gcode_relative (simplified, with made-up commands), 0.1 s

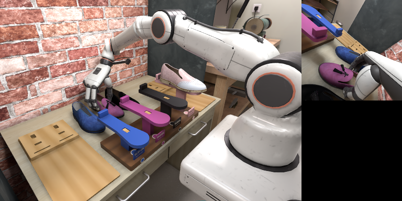R 754 38 45, -1 -1 -100, -13 99 -1, 61, tips 21 22 176, 33 105 178, 9 103 178, -14 57 87, -30 57 78. Base. Camera 28 453 495, 60 -64 -48, -73 -68 0

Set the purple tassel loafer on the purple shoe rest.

G91 G1 X0.0 Y0.0 Z0.0 A0.0 B0.0 C0.0 S46.4
M100 (ring) 0.1 0.5 -1.4
M100 (little) -0.3 0.5 -1.2
